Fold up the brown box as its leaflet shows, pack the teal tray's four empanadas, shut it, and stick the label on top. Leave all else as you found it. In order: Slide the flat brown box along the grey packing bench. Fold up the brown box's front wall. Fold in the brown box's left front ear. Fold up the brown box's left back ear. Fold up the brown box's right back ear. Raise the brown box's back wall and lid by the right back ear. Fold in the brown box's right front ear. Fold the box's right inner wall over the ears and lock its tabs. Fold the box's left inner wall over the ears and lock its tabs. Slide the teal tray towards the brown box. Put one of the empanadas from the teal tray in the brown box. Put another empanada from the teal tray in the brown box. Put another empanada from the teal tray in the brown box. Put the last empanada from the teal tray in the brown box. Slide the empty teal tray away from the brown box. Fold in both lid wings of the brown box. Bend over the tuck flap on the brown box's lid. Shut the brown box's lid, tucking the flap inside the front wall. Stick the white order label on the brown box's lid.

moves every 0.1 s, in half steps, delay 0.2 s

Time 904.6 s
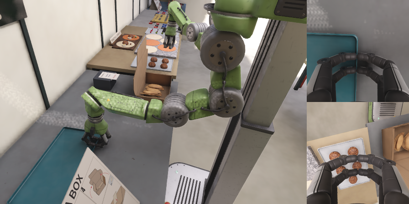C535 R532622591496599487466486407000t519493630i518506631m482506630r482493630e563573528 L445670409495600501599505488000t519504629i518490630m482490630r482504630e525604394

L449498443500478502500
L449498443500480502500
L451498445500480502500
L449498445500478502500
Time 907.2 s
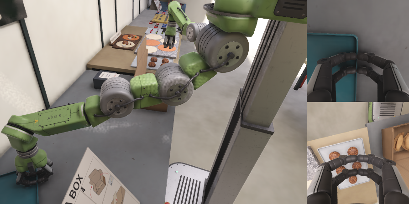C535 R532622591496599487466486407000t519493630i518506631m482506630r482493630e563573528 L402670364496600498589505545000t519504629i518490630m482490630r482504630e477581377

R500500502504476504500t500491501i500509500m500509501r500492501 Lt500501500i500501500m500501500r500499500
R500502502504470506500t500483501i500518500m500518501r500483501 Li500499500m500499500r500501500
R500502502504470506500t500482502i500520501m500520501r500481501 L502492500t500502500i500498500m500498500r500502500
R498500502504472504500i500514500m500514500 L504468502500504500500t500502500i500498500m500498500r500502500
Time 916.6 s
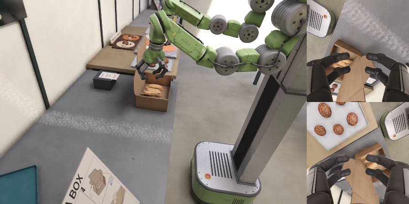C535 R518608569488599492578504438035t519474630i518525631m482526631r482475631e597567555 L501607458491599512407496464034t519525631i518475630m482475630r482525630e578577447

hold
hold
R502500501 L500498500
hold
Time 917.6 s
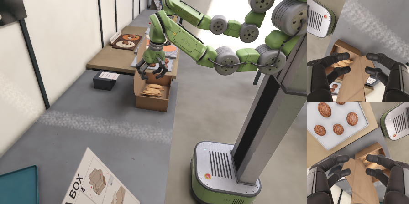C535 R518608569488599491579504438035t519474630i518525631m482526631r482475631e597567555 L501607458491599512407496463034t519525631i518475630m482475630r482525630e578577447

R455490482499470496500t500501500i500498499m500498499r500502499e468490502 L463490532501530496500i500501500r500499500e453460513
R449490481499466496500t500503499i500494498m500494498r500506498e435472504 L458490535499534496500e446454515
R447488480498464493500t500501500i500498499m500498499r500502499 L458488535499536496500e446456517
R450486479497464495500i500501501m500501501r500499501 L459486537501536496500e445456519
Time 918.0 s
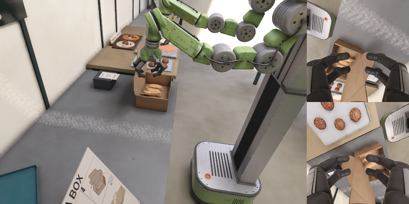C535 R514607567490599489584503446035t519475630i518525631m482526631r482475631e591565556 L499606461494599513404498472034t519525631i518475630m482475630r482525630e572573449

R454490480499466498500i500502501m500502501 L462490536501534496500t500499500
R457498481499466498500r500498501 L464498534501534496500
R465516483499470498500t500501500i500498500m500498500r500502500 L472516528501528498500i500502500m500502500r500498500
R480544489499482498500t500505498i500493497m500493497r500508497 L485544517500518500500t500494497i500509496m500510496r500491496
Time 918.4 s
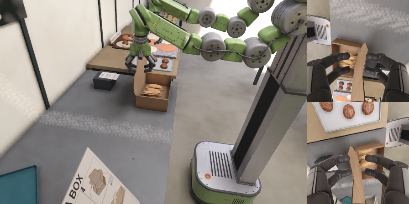C535 R502605563498599486596498471032t519476630i518523630m482524630r482476630e578558556 L488605469503599513400503500033t519525631i518476630m482475630r482524630e561563452

R493562494500492500500t500502500i500499500m500499500r500502500 L496562507t500499500i500501500m500501500r500499500
R503562497t500506498i500493497m500492497r500508497 L504562501t500494498i500508497m500508497r500492497
R507544498t500500502i500501502m500501502r500498502 L507544498t500501501i500498502m500498502r500502502
R506522500t500502500i500496499m500495499r500504499 L507520498t500498499i500505499m500506499r500495499
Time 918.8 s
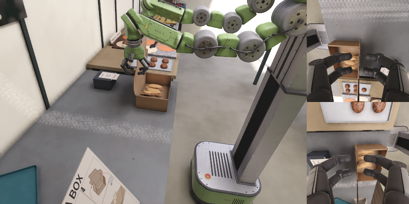C535 R497611560503599485599495486026t519478630i518520629m482520629r482480629e571558556 L484611473507599513401505514026t519521629i518480629m482480629r482520629e556564455

Rt500498501i500503502m500503502r500496502 L504504499502500501500t500502501i500497502m500497502r500503502
hold
Rt500504500i500497501m500496501r500504501 Lt500496502i500503502m500503502r500497502
Rt500506500m500496500r500505500 Lt500494501i500504501m500504501r500496501
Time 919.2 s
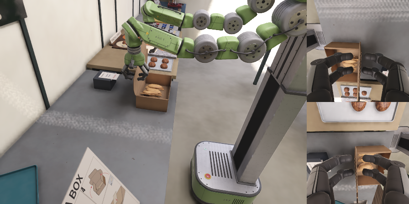C535 R497619560502599485599496486021t519480630i518518629m482517629r482482630e572562556 L484618473506599513401504514022t519520629i518482629m482483629r482517629e557567455

Rm500495500r500505500 Lm500505500
Rt500504500i500495500m500495500r500505500 Lt500495500i500505500m500505500r500495500
Ri500495500m500495500r500505500 Li500505500m500505500r500495500
Rt500502500m500495500r500505500 Lt500497500i500505500m500505500r500495500
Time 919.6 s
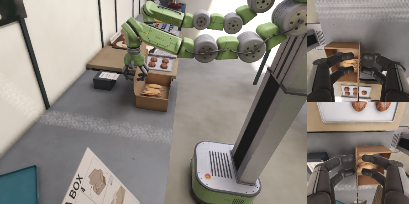C535 R497619560502599485599496486015t519485630i518516630m482515630r482485630e572562556 L484618473506599514401504514016t519516631i518484631m482484631r482516631e557567454

R504498499t500503500i500495500m500495500r500505500 Lt500497500i500505500m500505500r500495500
Rt500503500i500495500m500495500r500505500 Lt500496500i500505500m500505500r500495500
Rt500504500m500495500r500505500 Lt500496500i500505500m500505500r500495500
Rt500504500i500495500m500499500r500501500 Lt500496500i500505500m500505500r500499500
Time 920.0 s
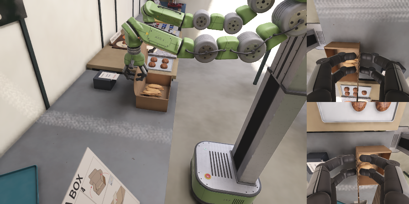C535 R497619560502599485599496486007t519488630i518511630m482510631r482490631e572562556 L484618473506599514401504514007t519512631i518489631m482490631r482511631e557567454

Rt500504500i500499500m500500499 Lt500500499i500501499m500502499r500498499
Rt500502499i500496498m500494497r500506497 Lt500494495i500510493m500511492r500488492
Rt500508494i500486490m500484490r500516489 Lt500488489i500519485m500520484r500479484
Rt500513489i500477482m500476482r500524481 Lt500483487i500524480m500525479r500474479
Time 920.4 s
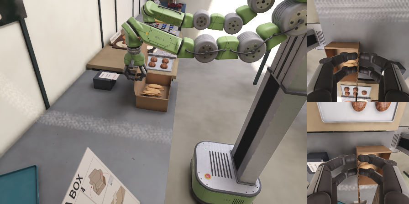C535 R497619560502599485599496486000t519491631i518507631m482508631r482491632e572562556 L484618473506599514401504514000t519509632i518493631m482493632r482509632e557567454

Rt500515488i500476480m500475480r500526479 Li500523482
Lt500485489m500524481
hold
hold
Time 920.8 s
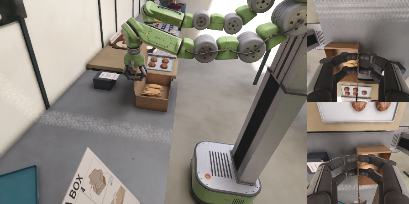C535 R497619560502599485599496486000t519493630i518506630m482506630r482492631e572562556 L484619473506599514401504514000t519508630i518494630m482494630r482508630e557568454

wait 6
R506496500 L506494500
hold
R506496500 L506494500
hold
hold
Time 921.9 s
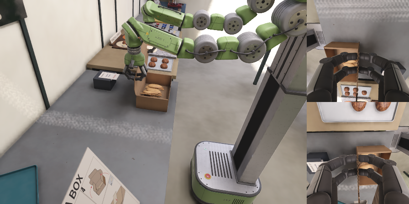C535 R497619560502599485599496486000t519493630i518506630m482506630r482492631e572562556 L484618473506599514401504514000t519508630i518494630m482494630r482508630e557568454

R509496496501514498500 L508496500499486498500
R516496496501530496500 L515496500497472495500
R518496494502536494500 L521496499497464495500
R518496494502536494500 L520496501497462495500
R519496492502538494500 L518496501497462495500
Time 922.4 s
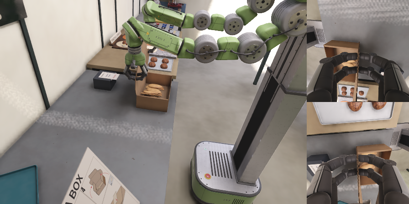C535 R498619560502599485597495476000t519493630i518506630m482506630r482492631e574563555 L485618473506599513400505505000t519508630i518494630m482494630r482508630e558568454

R517498492503538495500 L518496503495462495500
R515498491503536495500 L517496505495464497500
R515496491503536495500 L517496505495464497500
R515496489503536495500m500476481 L517498505495464497500
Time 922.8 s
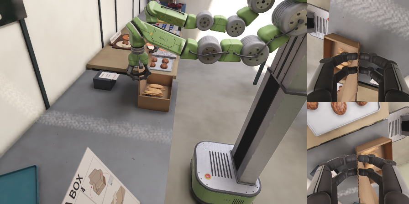C535 R501618559502599486589492455000t519492630i518506630m482507630r482492631e577563554 L488618473506599513402508482000t519508630i518494630m482494630r482508630e561569455

R515498489505538495500 L517498506495462497500
R513496489505538497500 L516496508496462499500e509504506
R513496489505536497500 L514496508496464499500e509508506
R512498487505536497500 L514496508494464498500
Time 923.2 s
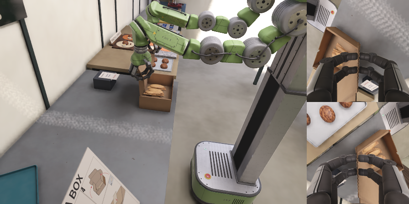C535 R503619557501599487574491433000t519492630i518506630m482507630r482492631e579563553 L491618474505599511410509457000t519508630i518494630m482494630r482508630e564569455

R512498487505538497500 L514496510494462498500
R510498486504538499500 L514496510496462501500
R509498488504536499500 L514498510496464501500
R508498486504536499500 L512498509496464501500
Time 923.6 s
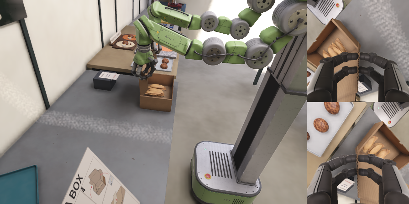C535 R505618555500600491551492414000t519492630i518506630m482507630r482492631e582563551 L494618476503600508427508432000t519508630i518494630m482494630r482508630e567571457

R508498486506536500500 L512498511496462501500
R505498487506538500500 L509498513496462501500
R505500487504538499500 L509496513496464501500
R505500487504538501500e501504490 L509498513496464501500
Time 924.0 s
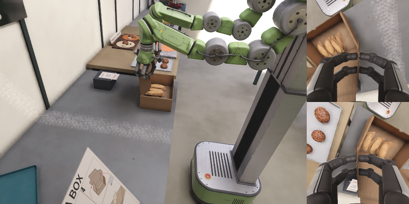C535 R506618552498600494531494405000t519492630i518506630m482507630r482492631e585563548 L495618478500600506444505417000t519508630i518494630m482494630r482508630e570571458

R504500486504538501500e499510489 L507498514496462501500
R503500488504538499500e494508490 L507498514496462501500
R501500488504538499500 L507496514496462501500
R501500488504538499500 L505498514496464501500
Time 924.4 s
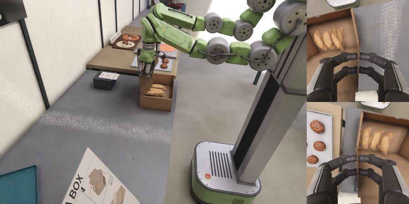C535 R507618549497600498501498400000t519492630i518506630m482507630r482492631e586564546 L497618481498600503470502404000t519508630i518494630m482494630r482508630e572571460

R501500488504534499500 L503498513496466499500
R502500494502522499500e493500494 L504498509496478499500
L503498503498490499500
Rm500476482
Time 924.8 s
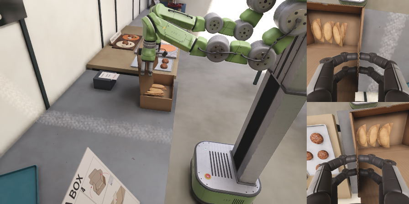C535 R506618546497600502476501403000t519492630i518506630m482507630r482492631e585563544 L497617484497600499495499400000t519508630i518494630m482494630r482508630e572569462

R503500503500502500500
hold
hold
R503498505500492500500t499511491i500481486m500481488r500520486 L503496497500508500500t499489492i500519486m500519486r500479485
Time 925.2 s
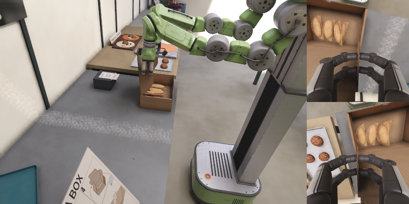C535 R506618546497600502472502404000t519492630i518506630m482507630r482493631e585563544 L497617484497600498500498400000t519508630i518494630m482494630r482508630e572569463

R504496507498486499500t500504497i500493496m500493496r500508496 L502494494502514501500t500496498i500507496m500507496r500492496
R504494509498482499500t500499500i500500501m500500501r500500501 L502494492502518501500t500501500i500500501m500500501r500500501
R504494507498480499500i500501500m500501500r500500499 L502492492502518501500i500499500m500501500r500501500
R505492505498478501500t500499500r500499500 L502490492502522499500m500499500
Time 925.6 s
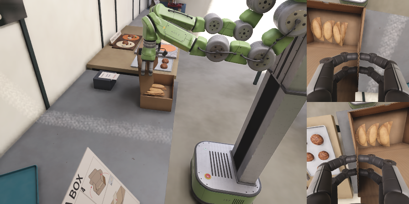C535 R506618547497600502477501403000t518492630i518506630m482507630r482492631e585564544 L497617483497600499494499400000t518508630i518494630m482494630r482508631e572569462

R502490507496476501500t500501499m500499499 L500490492502526499500i500500499m500501499r500499499
R501484511496470501500t500498499i500503499m500503499r500498499 L499486489502530499500t500502499i500497500m500497499r500502499
R500482515496464499500t500498499m500504499r500497499 L497482487504536499500i500496500m500496499
R502478517496460499500t500491499i500509500m500510499r500491498 L496478484504538499500t500509500i500490500m500490499r500508498
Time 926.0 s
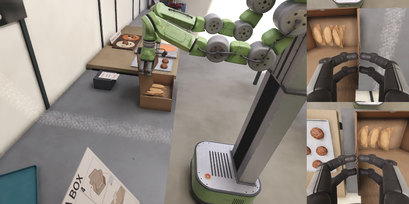C535 R507617548497600499492499400002t519490631i518508630m482508631r482491632e586564546 L497616482497600501479500402001t519510631i518493630m482492631r482510632e572569461

R499476518496460499500t500496500i500504501m500503501r500496500 L496478484504538499500t500504499i500497500m500497500r500503499
R500474516496462501500t500491501i500508501m500507501r500493500 L496476484504538499500t500508499i500493500m500493500r500506500
R498472514496462501500t500498501i500503501m500502501r500498501 L493470486504540499500t500501500i500497500m500498500r500502501
R497464512496462501500t500496500i500506500m500506500r500495500 L493464488504540499500t500504500i500493500m500494500r500506500
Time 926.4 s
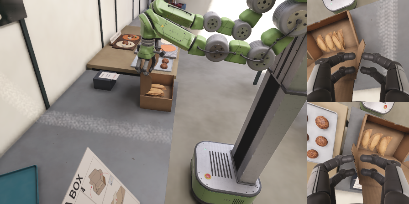C535 R506613552498600496519496402014t519483630i518514630m482515630r482485630e584562548 L496612479499600505454504411015t519517631i518486630m482486630r482515630e570568459

R495458513496462501500t500501500i500502500m500502500r500498500 L493458488504538499500t500499500i500497500m500497500r500502500
R495454513496462501500t500499500i500504500m500504500r500497500 L490454489504538499500t500502500i500496500m500496500r500504500
R495452513496462499500m500502500 L491454487504538499500i500498500
R498458508500462500500t500498500m500502500r500498500 L496472483506536502500t500503500i500497500m500497500r500503500e487474488
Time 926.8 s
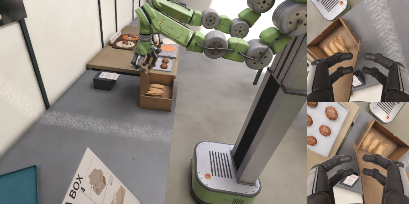C535 R505606554499600492545493411023t519480630i518519631m482519631r482481631e581558550 L494605477502600508431507428023t519520630i518481631m482482630r482519630e566563457

R501464502503462503500i500502500 L504494478505536505500e500494485
R507470498505462503500m500501500 L507506475506536508500i500498500m500498500r500502500e505510483
R507468498506462502500r500499500 L507506473506536508500t500502500i500498500m500498500r500502500
R504468499506464502500 L505506472507536506500i500498500m500498500r500502500
